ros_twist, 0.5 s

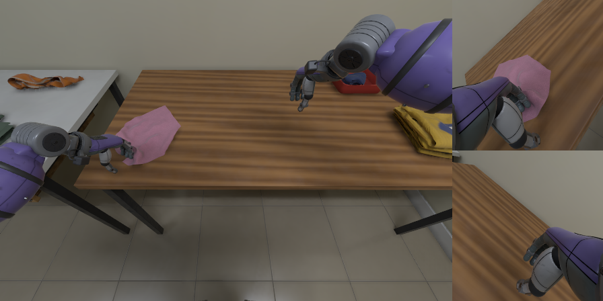R 611 -216 183, 0 0 -100, 99 11 0, 35, tips 15 22 124, 21 72 125, 4 72 125, -13 73 122. L 498 345 26, -7 3 -100, -93 36 7, 50, tips 14 -15 124, 21 -79 125, 4 -79 125, -13 -80 122. Base. Head 0 52. Camera 168 0 506, 62 0 -78, 0 -100 0

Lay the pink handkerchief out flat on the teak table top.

right_twist: {linear: {x: 0.000, y: 0.000, z: 0.000}, angular: {x: 0.00, y: 0.00, z: 0.00}}
right_gripper: {position: 0.036}
right_thumb: {thumb_x: 0.000, thumb_y: 0.000, thumb_z: 0.000}
right_index: {index_x: 0.000, index_y: 0.000, index_z: 0.000}
right_middle: {middle_x: 0.000, middle_y: 0.000, middle_z: 0.000}
right_ring: {ring_x: 0.000, ring_y: 0.000, ring_z: 0.000}
left_twist: {linear: {x: 0.004, y: 0.007, z: -0.016}, angular: {x: 0.00, y: 0.00, z: -0.24}}
left_gripper: {position: 0.050}
left_thumb: {thumb_x: 0.000, thumb_y: 0.000, thumb_z: 0.000}
left_index: {index_x: 0.000, index_y: 0.000, index_z: 0.000}
left_middle: {middle_x: 0.000, middle_y: 0.000, middle_z: 0.000}
left_ring: {ring_x: 0.000, ring_y: 0.000, ring_z: 0.000}
cmd_vel: {linear: {x: 0.000, y: 0.000}, angular: {z: 0.000}}
head: {pan: 0.00, tilt: 0.00}
